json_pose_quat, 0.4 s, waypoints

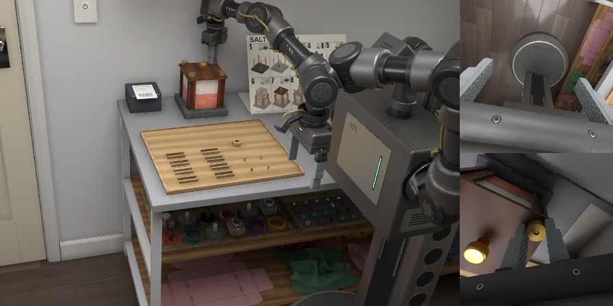R 271 -852 176, 0 0 -100, -78 -63 0, 24. L 370 112 307, 0 0 -100, 0 -100 0, 110. Base. Camera 927 1041 982, -32 -79 -52, -94 33 8
{"right": {"position": [0.271, -0.852, 0.176], "rotation": [0.002, -0.901, 0.433, 0.000], "gripper": 0.024}, "left": {"position": [0.370, 0.112, 0.307], "rotation": [0.000, 1.000, 0.000, 0.000], "gripper": 0.110}, "base": [0.000, 0.000, 0.000]}

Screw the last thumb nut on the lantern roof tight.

{"right": {"position": [0.272, -0.851, 0.175], "rotation": [0.002, -0.754, 0.657, 0.000], "gripper": 0.039}}
